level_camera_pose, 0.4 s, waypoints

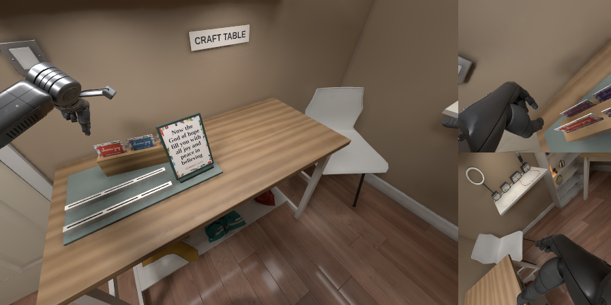R 395 185 229, -6 47 88, 89 42 -16, 96, tips 15 -12 123, 21 106 124, 4 106 125, -13 107 122, -28 104 102. L -480 340 504, -25 97 -4, 44 8 -89, 10, tips 15 -29 124, 15 -65 125, 7 -43 72, -10 -40 66, -21 -39 59. Base. Camera 537, -1 67 74, 100 2 0
R599546307494547588589542484096t500500500i500500500m500500500r500500500l500500500 L380585376475597496544508411010t500500500i500500500m500500500r500500500l500500500 B500500500

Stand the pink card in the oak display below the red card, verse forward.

L380578357475597496544508411010i500501500m500500501l500500499
